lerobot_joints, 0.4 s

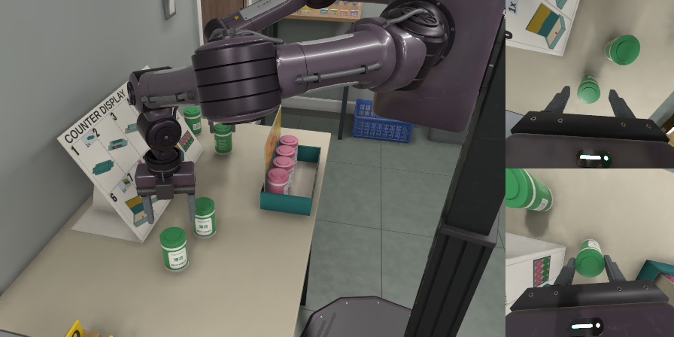R joints 89 4 -119 53 -65 16 21, 587 -59 85, 0 0 -100, -84 -54 0, 53. L joints 106 65 -126 100 -67 2 -114, 450 373 124, 0 0 -100, -84 -54 0, 74. Torso joints 842. Base. Camera -20 898 712, 39 -73 -57, -89 -46 0
{"right_j1.pos": 88.8, "right_j2.pos": 3.5, "right_j3.pos": -118.8, "right_j4.pos": 53.3, "right_j5.pos": -65.4, "right_j6.pos": 15.8, "right_j7.pos": 20.5, "right_grip.pos": 48, "left_j1.pos": 105.6, "left_j2.pos": 65.4, "left_j3.pos": -126.0, "left_j4.pos": 100.1, "left_j5.pos": -67.2, "left_j6.pos": 2.3, "left_j7.pos": -114.5, "left_grip.pos": 67, "t1.pos": 841.6, "forward.pos": 0.0, "left.pos": 0.0, "turn_left.pos": 0.0}

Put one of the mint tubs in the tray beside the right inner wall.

{"right_j1.pos": 95.0, "right_j2.pos": 11.5, "right_j3.pos": -114.9, "right_j4.pos": 67.4, "right_j5.pos": -69.4, "right_j6.pos": 13.4, "right_j7.pos": 29.4, "right_grip.pos": 43, "left_j1.pos": 105.9, "left_j2.pos": 65.5, "left_j3.pos": -125.9, "left_j4.pos": 100.5, "left_j5.pos": -67.6, "left_j6.pos": 2.3, "left_j7.pos": -114.2, "left_grip.pos": 67, "t1.pos": 840.0, "forward.pos": 0.1, "left.pos": 0.0, "turn_left.pos": 0.0}
